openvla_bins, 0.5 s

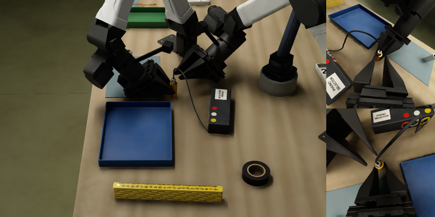R 22 -53 1441, 65 62 44, -8 63 -78, 19. L 45 -93 1427, -72 69 0, -51 -53 68, 23. Camera 884, -1 -78 -62

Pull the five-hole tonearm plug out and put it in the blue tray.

128 128 128 128 128 128 32 116 135 125 126 126 130 78
